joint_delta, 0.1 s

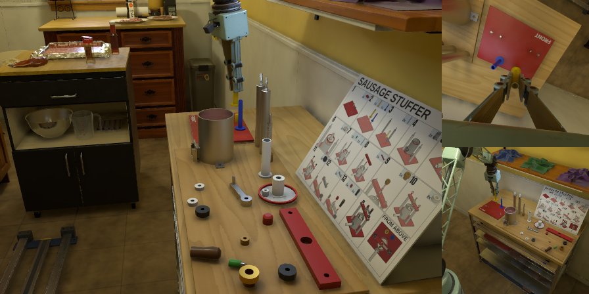R joints -22 46 80 -1 46 8, 916 354 1015, 14 4 -99, -26 96 0, 17. Torso joints 147. Base. Camera 656 -946 1378, 14 90 -41, 99 -16 -1

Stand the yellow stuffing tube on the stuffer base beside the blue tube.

R501511505498481499496 B500500500
